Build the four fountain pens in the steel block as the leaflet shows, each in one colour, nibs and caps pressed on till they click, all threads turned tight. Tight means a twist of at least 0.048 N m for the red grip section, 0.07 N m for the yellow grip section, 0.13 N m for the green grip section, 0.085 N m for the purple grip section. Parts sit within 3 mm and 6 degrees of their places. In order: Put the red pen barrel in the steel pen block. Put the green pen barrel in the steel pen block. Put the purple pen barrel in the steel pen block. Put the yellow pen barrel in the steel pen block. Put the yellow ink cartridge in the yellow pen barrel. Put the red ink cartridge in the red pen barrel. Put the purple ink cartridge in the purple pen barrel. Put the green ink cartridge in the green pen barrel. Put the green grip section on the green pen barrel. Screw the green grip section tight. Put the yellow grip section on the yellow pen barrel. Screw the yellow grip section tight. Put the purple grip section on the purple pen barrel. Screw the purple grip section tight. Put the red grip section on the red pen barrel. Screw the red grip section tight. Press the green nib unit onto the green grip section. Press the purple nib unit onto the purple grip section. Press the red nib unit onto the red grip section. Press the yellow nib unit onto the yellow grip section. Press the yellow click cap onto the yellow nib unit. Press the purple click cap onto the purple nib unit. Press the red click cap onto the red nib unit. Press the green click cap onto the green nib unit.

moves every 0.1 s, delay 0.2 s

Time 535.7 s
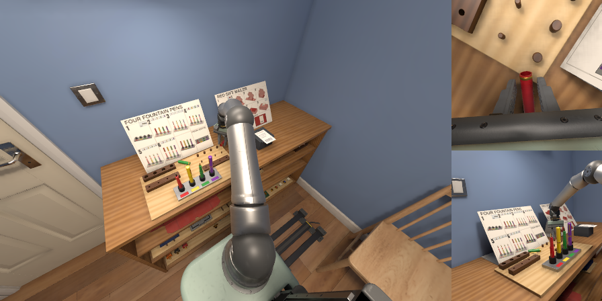C546 R494669428493598482407500538031e511574358

R500500500
hold
R500500500500500500494
hold
R500500500500500500491
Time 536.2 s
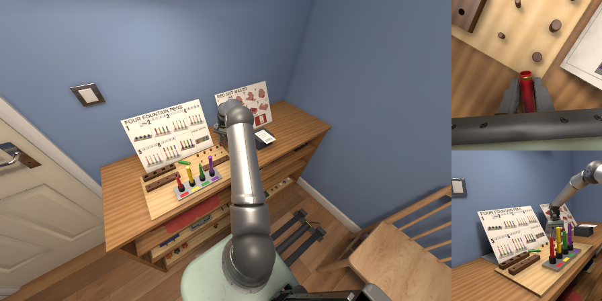C546 R494669429493598482407500538017e511574358

R500500500500500500491
R500500500500500500492
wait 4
R499485498503501499500
R497469494506501497500
R492456487513502492500
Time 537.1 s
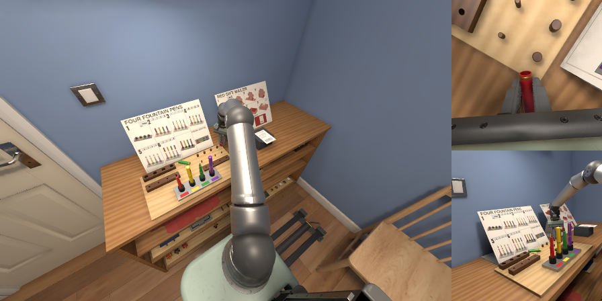C546 R494667428493598484408500538017e511572356

R488453480519503487500
R484452471522504485500
R482457466522504485500
R479464462522504485500e465461434
R477469459522504485500e468471437
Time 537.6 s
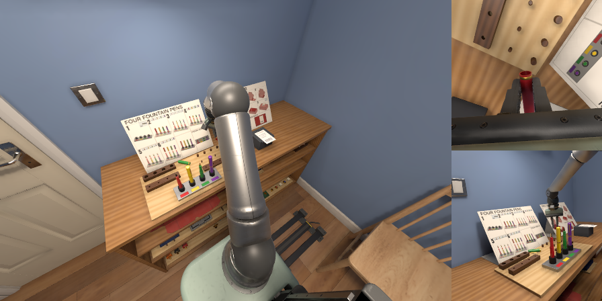C546 R488645418512598514410505544017e502547336

R476474457521504485500e476479444
R476478456521504485500e479485451
R474482454522504485500
R472484452523505485500
R472486451523505485500
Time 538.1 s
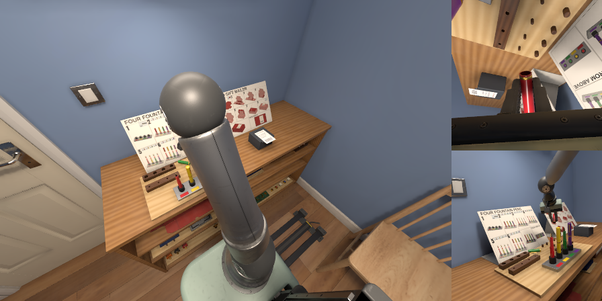C546 R473629391541574553416508554017e486530298

R471488450523505484500
R471491449523505484500
R470494448524505484500
R470498448523504485500
R471501449522504485500
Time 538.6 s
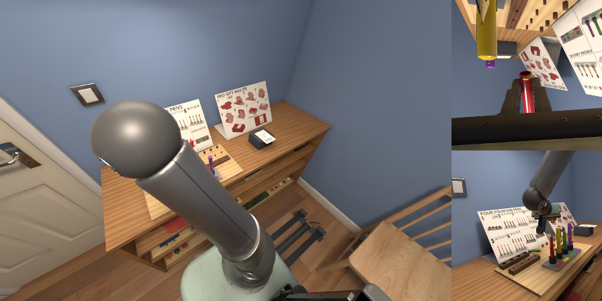C546 R457622363561531573423504563017e468536284

R478506461517504489500
R487511476510503493500
R495509489504502497500
hold
R500501500500500500500
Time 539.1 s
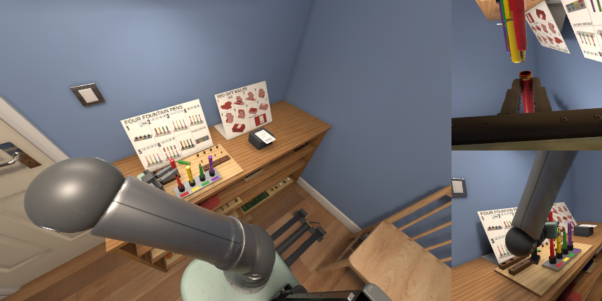C546 R447625345568500574426500568017e450549275

hold
hold
R500503500
R500508500500500499500
R500514500
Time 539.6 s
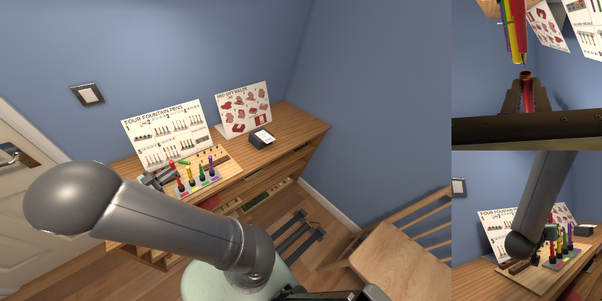C546 R447626345568500574426500568017e449550275

R500518500
R500518500
R500514500
R500511500
R500510500
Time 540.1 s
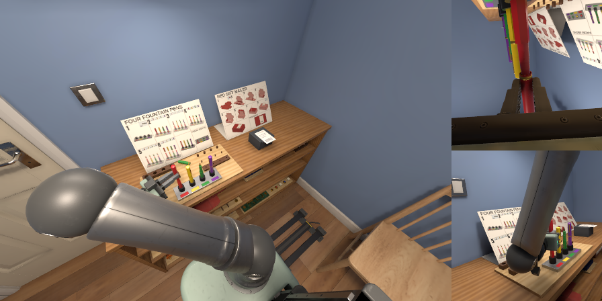C546 R447634345568499574426501568017e444555276

R500507500
hold
hold
R500501500
R500503500500500501500
R500504500
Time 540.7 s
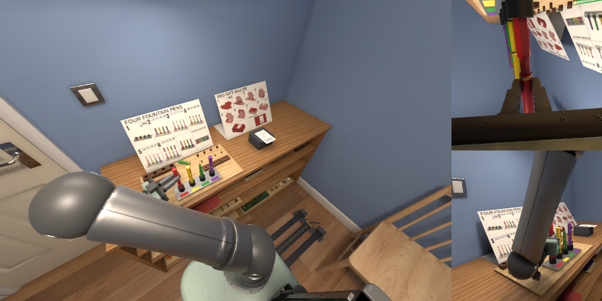C546 R447637345567499574426500567017e442558276

R500505500
R500505500
R500505500
R500503500
hold
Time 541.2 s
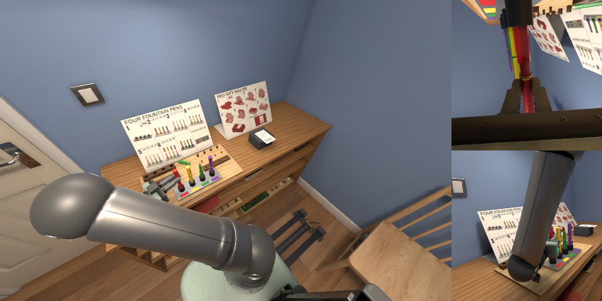C546 R447640345567500574426500567017e441560277

hold
R500501500
R500503500501500501500
R500504500
R500505500
R500505500
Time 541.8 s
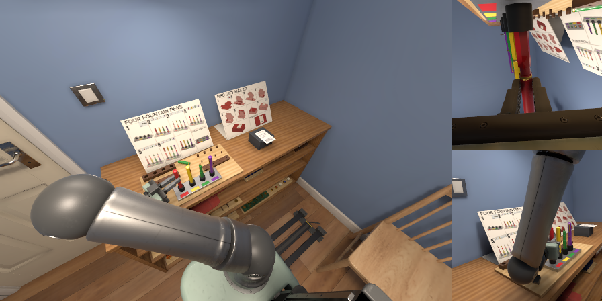C546 R447641345568500574426499567017e440561277

R500505500
R500503500
hold
hold
R500503500
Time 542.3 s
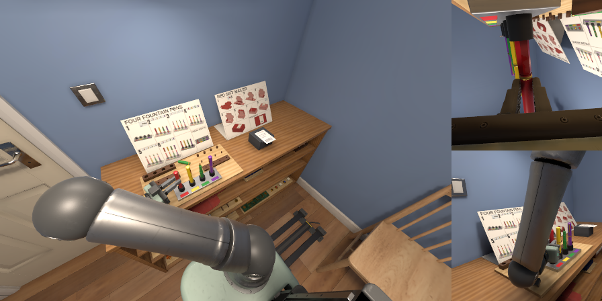C546 R447643345568499574426499568017e439562277

R500505500500500499500
R499507500
R499509500499500499500
hold
hold
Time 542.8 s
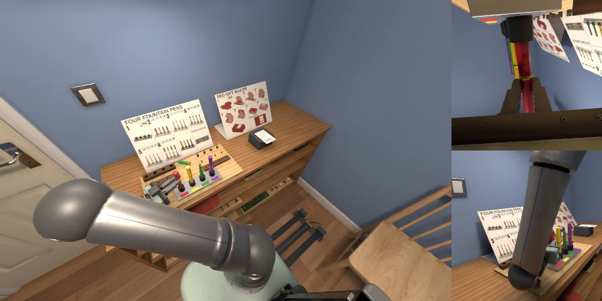C546 R447644345568497574426499568017e438564277

hold
R500506500
R500503500
R500502500
R500501500498500501514
hold
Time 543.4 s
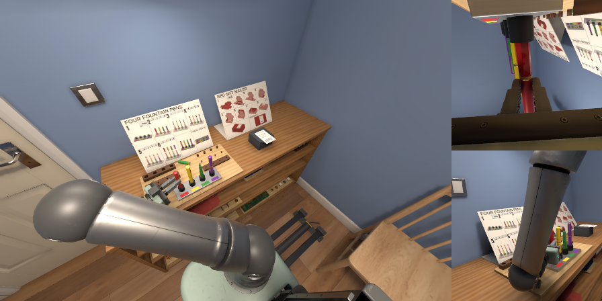C546 R447643345568497574426500568017e438564277

hold
hold
hold
hold
R500487500
R499474500
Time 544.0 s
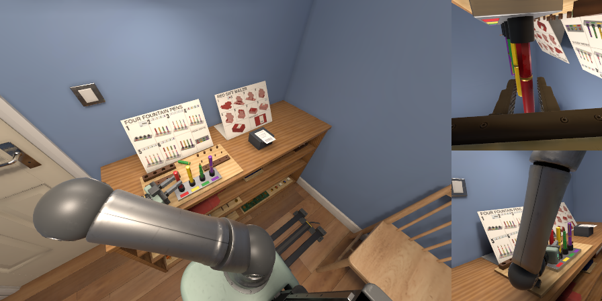C546 R447644345568498574426500568031e438563277

R500467500
R500465501
R501459503499503503500
R501452505498507508500
R501448511497511512500
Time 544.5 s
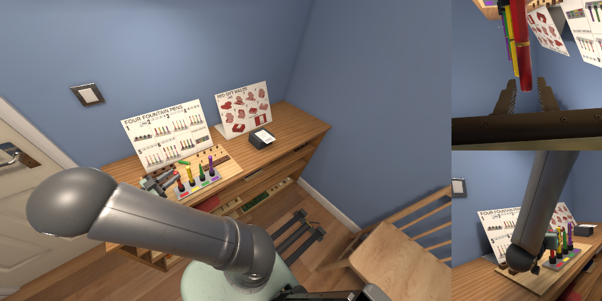C546 R447630345568499574426500568031e446553276

R500448519496515515500
R499453529495516517500
R498462538494516517500
R497483547495516517500
R496507552495515517500
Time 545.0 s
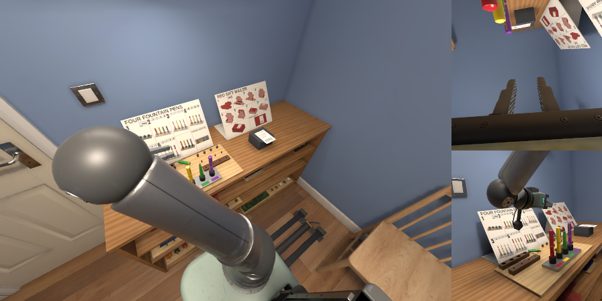C546 R447601356581525553448489584031e464538285

R496531546495515517500
R497548538495516517500
R496558529495515517500e485530537
R497563522495515517500
R497565515495516518500
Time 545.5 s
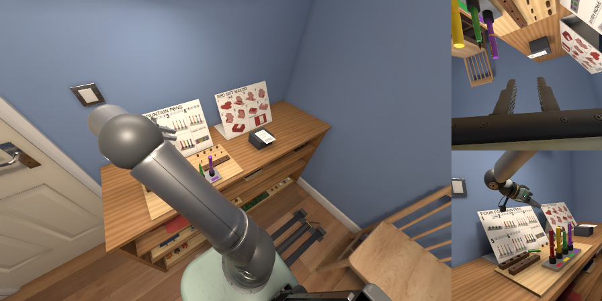C546 R445613380579556523481487597031e456551306

R497566512495516518500
R497564507495514517500
R497561505495513516500
R499550504497510511500
R500537501498506507500
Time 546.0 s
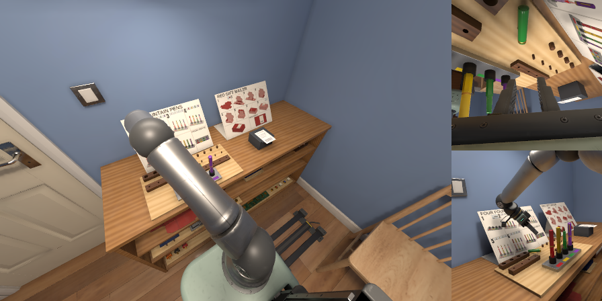C546 R443645387562578498510495599031e456562321

R500519499
hold
R500500500
hold
R501501500
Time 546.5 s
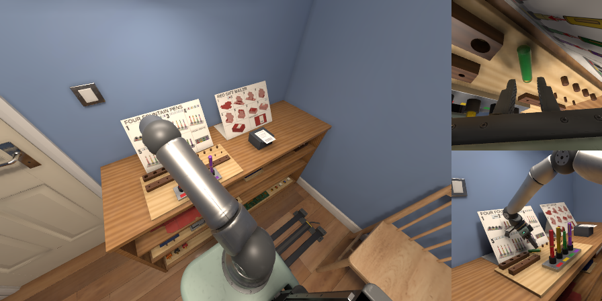C546 R443662388552585489521500598031e457568328

R502506500
R503512500
R504514499
R504512499
R502507500
hold
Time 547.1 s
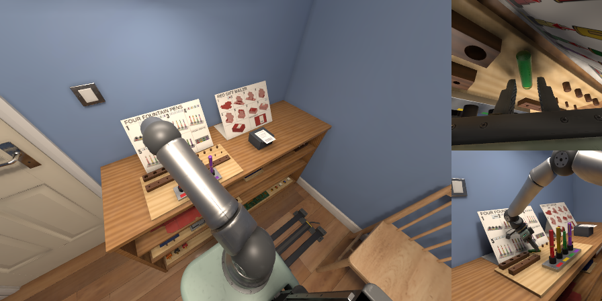C546 R444666387552585489521500598031e456570329

hold
R499499500500501500490
hold
R500500500500500500500
hold
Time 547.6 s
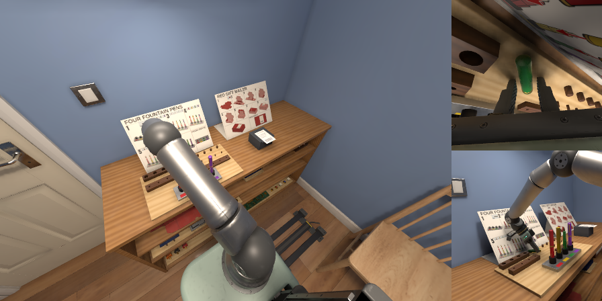C546 R445668387552585489521500598021e456571329

R500500500500500500495
hold
R500500500500500500492
R500500500500500500491
R500500500500500500492
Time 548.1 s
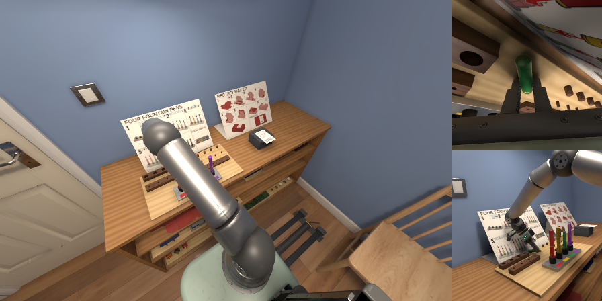C546 R445668387552585489521500598017e456571329

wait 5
R501491498498497503500
R503482496495493506500
R506479494490488511500
R506481491486484516500
R508481489485482518500
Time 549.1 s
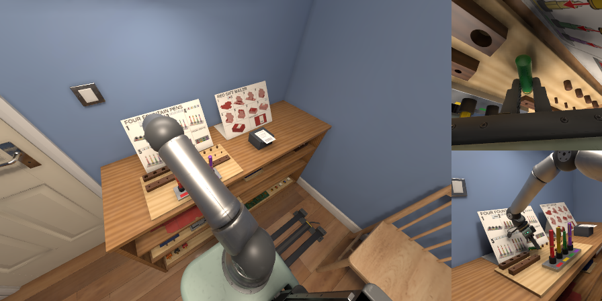C546 R446663386547587488513507599017e459566328

R509481488485482519500
R509482488484481519500
R510482488484481518500e529484503
R510481487484481518500
R510481486484481518500
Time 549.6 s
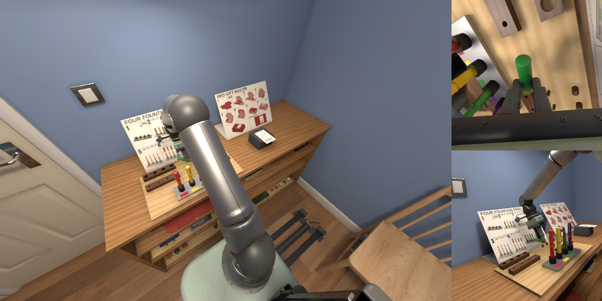C546 R451651379520594471468534588017e480550330

R511481487485482518500
R511481487485482518500
R512481486484481518500
R512481486484481518500
R512481486484481519500
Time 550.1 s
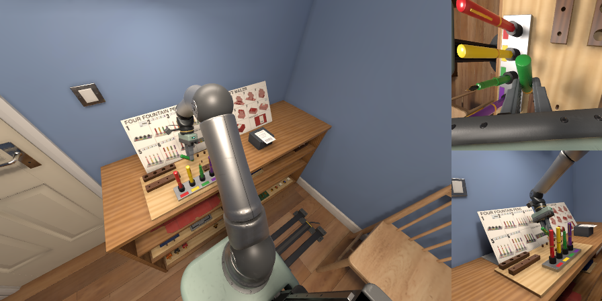C546 R456642372504587451431538562017e492547333

R513480485484481519500
R514481486484481518500
R515481486485481518500
R515483486485482517500
R515485486486483516500
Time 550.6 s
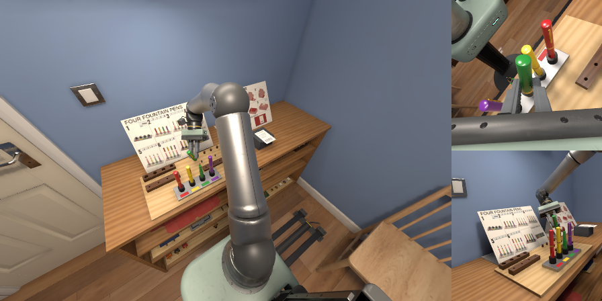C546 R464631365499569427405521521017e503548337

R512493490489487512500
R508501494493493507500
R503503497497497503500
hold
hold
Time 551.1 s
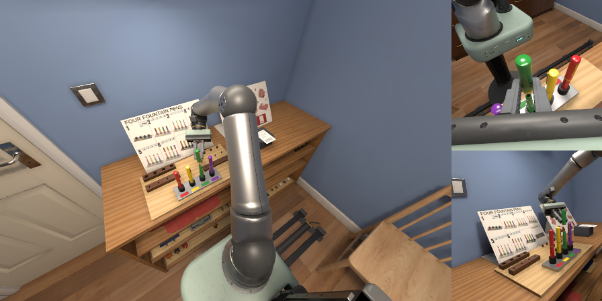C546 R470627359504553415400500496017e508551341

hold
R500505500
R500510500
R500516501
R500519500
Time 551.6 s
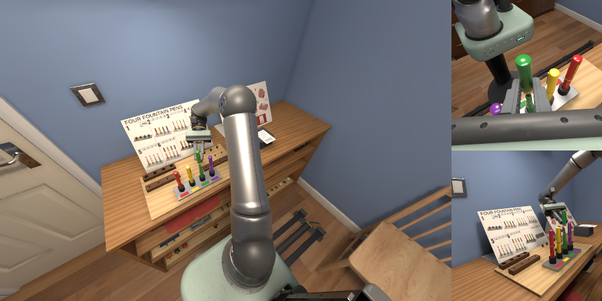C546 R470629359504553415400500495017e508552342

R500517500
R500512500501500500500
R500510500
R500509500
R500506500
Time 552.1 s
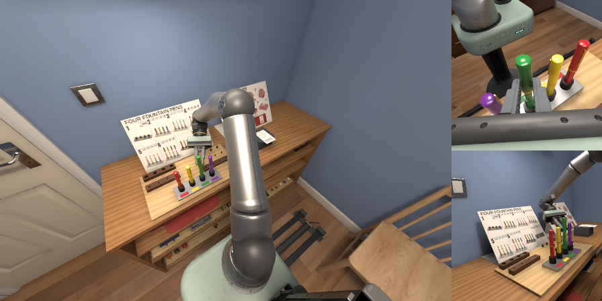C546 R470637359504554416400500495017e508555344

hold
hold
hold
R500501500499500500500
R500502500498500501500
R500504500
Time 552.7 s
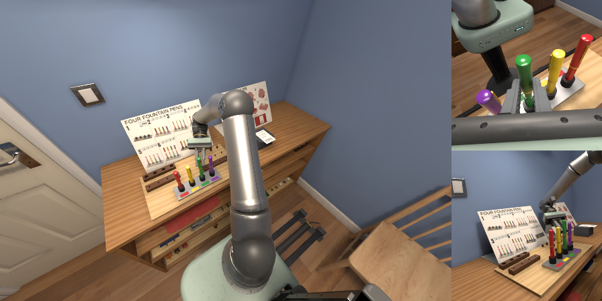C546 R470639359504553415400500495017e507556346

R500505500
R500505500
R500505500
R500503500
hold
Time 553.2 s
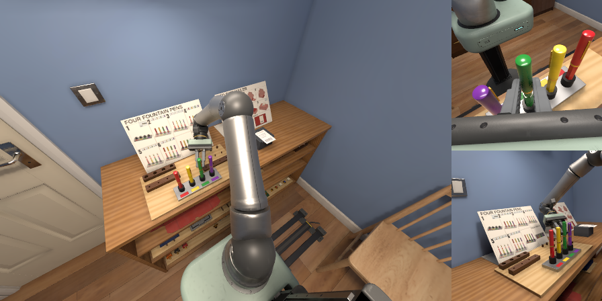C546 R470641359503552415400499495017e507558347

hold
R500501500
R500503500
R500504500e496502501
R500505500
R500506500
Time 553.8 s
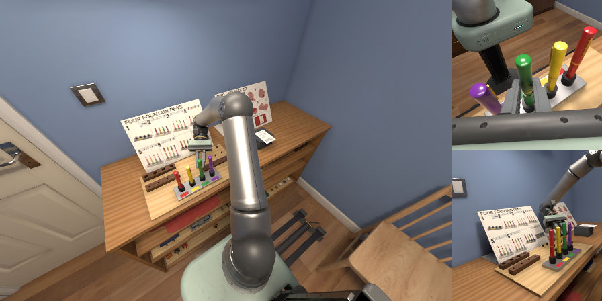C546 R470642359503552415400499495017e507558347

R500505500
R500503500
hold
hold
R500504499
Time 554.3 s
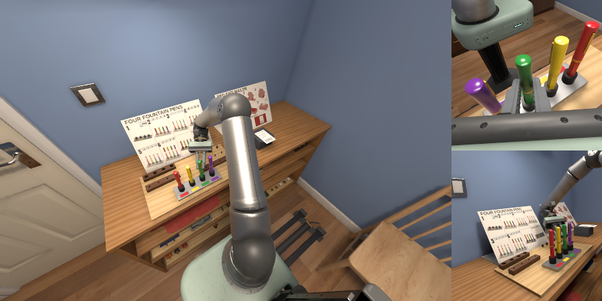C546 R470644359503552415400499495017e506559348

R500507499501500499500
R500509499
R500510499502500499500
R500510498
hold
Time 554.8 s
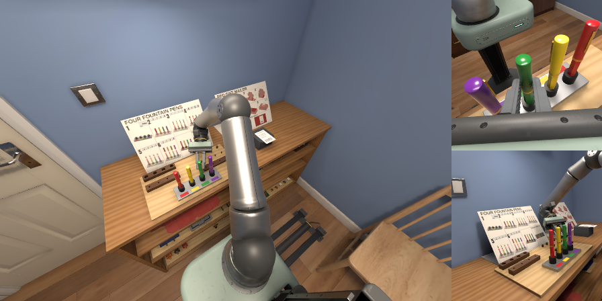C546 R470645359504552414400500495017e506560349

hold
R500507499
R500504500
R500502500
R500501500502500500514
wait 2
